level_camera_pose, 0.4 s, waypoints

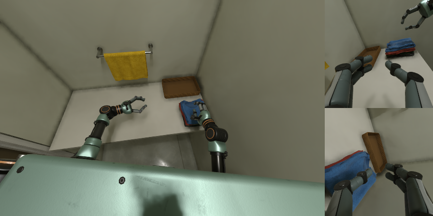R 211 574 374, -13 42 90, 19 -88 44, 29, tips 0 -23 145, 12 22 147, -12 22 146. L -128 605 432, 90 14 42, 35 34 -87, 28, tips 0 23 145, 12 -22 146, -12 -22 146. Base. Head 5 57. Camera 790, 0 84 54, 100 0 0
R553644343487542590519412544029t500500500i500500500m500500500 L468651358590514542535534413028t500500500i500500500m500500500 B500500500 E500500

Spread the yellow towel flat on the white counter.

R553643343487542590519412544028 B584580561
